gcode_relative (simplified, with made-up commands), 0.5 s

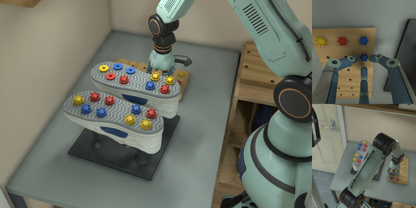R 412 -233 48, 0 0 -100, 50 87 0, 30, tips 0 -23 147, 20 11 146, -20 12 146. Base. Camera 144 714 895, 21 -69 -70, -95 -30 1

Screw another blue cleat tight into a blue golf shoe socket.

G91 G1 X0.2 Y0.6 Z-11.5 A0.3 B0.0 C0.9 S29.9
